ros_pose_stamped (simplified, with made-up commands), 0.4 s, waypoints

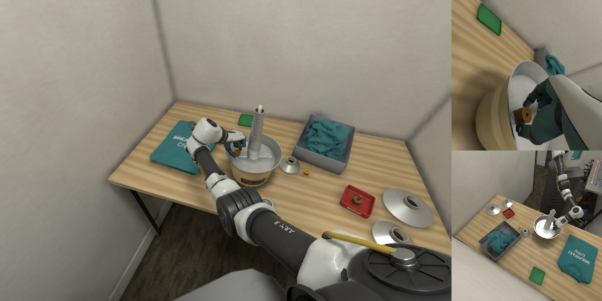R 584 -304 145, -20 -24 -95, 43 -89 13, 16, tips 13 25 125, 16 67 125, 6 45 63, -10 43 56, -22 42 51. Base. Head -23 46. Camera 68 -34 751, 64 -27 -72, -39 -92 0
pose: {position: {x: 0.5843, y: -0.3040, z: 0.1448}, orientation: {x: 0.965, y: 0.212, z: -0.122, w: 0.095}}
gripper: {position: 0.0164}
thumb: {thumb_x: 0.0126, thumb_y: 0.0245, thumb_z: 0.1245}
index: {index_x: 0.0158, index_y: 0.0669, index_z: 0.1251}
middle: {middle_x: 0.0061, middle_y: 0.0451, middle_z: 0.0626}
ring: {ring_x: -0.0099, ring_y: 0.0428, ring_z: 0.0557}
little: {little_x: -0.0218, little_y: 0.0415, little_z: 0.0508}
base: {forward: 0.0000, left: 0.0000, turn_left: 0.000}
head: {pan: -0.399, tilt: 0.799}

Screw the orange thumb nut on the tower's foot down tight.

pose: {position: {x: 0.5815, y: -0.3042, z: 0.1457}, orientation: {x: 0.806, y: 0.553, z: -0.123, w: 0.169}}
gripper: {position: 0.0216}
thumb: {thumb_x: 0.0146, thumb_y: 0.0210, thumb_z: 0.1245}
index: {index_x: 0.0155, index_y: 0.0709, index_z: 0.1252}
middle: {middle_x: 0.0061, middle_y: 0.0444, middle_z: 0.0710}
ring: {ring_x: -0.0098, ring_y: 0.0403, ring_z: 0.0635}
little: {little_x: -0.0214, little_y: 0.0394, little_z: 0.0569}
base: {forward: 0.0000, left: -0.0001, turn_left: 0.000}
head: {pan: -0.397, tilt: 0.799}
